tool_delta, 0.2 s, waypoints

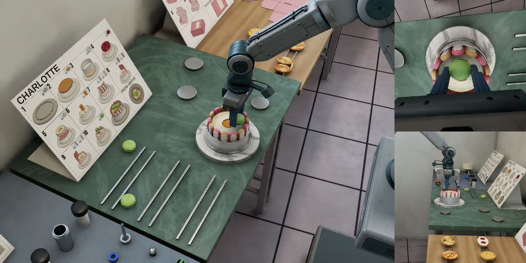R 110 954 927, 0 100 0, -46 0 -89, 39. Base. Camera 1065, 0 74 67, 100 1 0

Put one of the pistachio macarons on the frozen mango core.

R500499515500500500499 B500500500
